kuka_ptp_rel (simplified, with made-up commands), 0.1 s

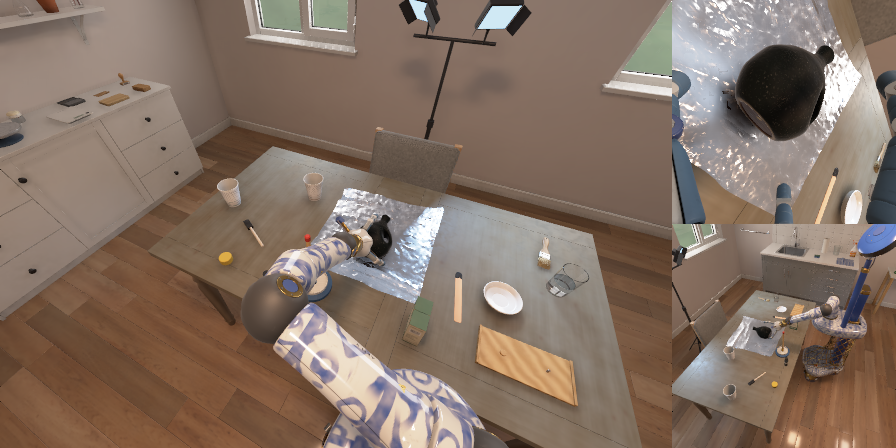R joints -78 70 -57 102 75 9 58, 607 246 127, 71 -15 -69, 15 -92 35, 142, tips 0 -93 140, 80 46 140, -80 46 140. Torso joints 580. Base. Head 17 47. Camera 16 175 844, 65 20 -73, 29 -96 0

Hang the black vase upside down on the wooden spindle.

PTP_REL {A1 0.76, A2 -0.01, A3 0.56, A4 -0.41, A5 0.15, A6 -0.39, A7 -0.48}
